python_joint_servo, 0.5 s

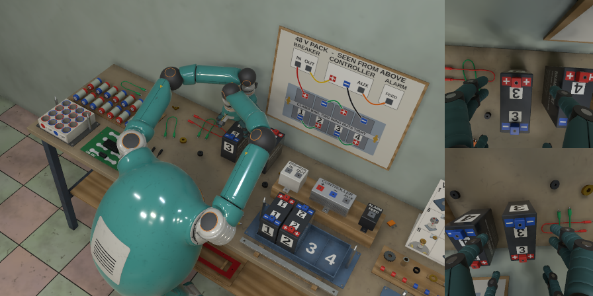R joints 143 21 -98 70 -62 76 149, 502 134 174, 18 4 -98, -25 97 0, 102, tips 0 -60 146, 12 59 147, -12 59 147. L joints 124 55 -85 77 -81 89 -26, 612 162 174, 17 5 -98, 26 -96 -1, 102, tips 0 61 145, 12 -59 147, -12 -59 147. Torso joints 419. Base. Camera -567 -854 1603, 49 48 -73, 74 -68 5
right.servo_j([2.494, 0.368, -1.707, 1.217, -1.087, 1.320, 2.600])
right.gripper.move(0.102)
right.move_thumb(0.000, -0.060, 0.146)
right.move_index(0.012, 0.059, 0.147)
right.move_middle(-0.012, 0.059, 0.147)
left.servo_j([2.167, 0.961, -1.484, 1.343, -1.410, 1.554, -0.460])
left.gripper.move(0.102)
left.move_thumb(0.000, 0.061, 0.145)
left.move_index(0.012, -0.059, 0.147)
left.move_middle(-0.012, -0.059, 0.147)
torso.move(0.419)
base.move(0.000, 0.000, 0.000)

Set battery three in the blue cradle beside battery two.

right.servo_j([2.437, 0.336, -1.739, 1.244, -1.130, 1.250, 2.620])
right.gripper.move(0.089)
right.move_thumb(0.000, -0.055, 0.146)
right.move_index(0.012, 0.052, 0.147)
right.move_middle(-0.012, 0.051, 0.147)
left.servo_j([2.093, 0.982, -1.501, 1.414, -1.456, 1.479, -0.416])
left.gripper.move(0.089)
left.move_thumb(0.000, 0.054, 0.145)
left.move_index(0.012, -0.051, 0.147)
left.move_middle(-0.012, -0.051, 0.147)
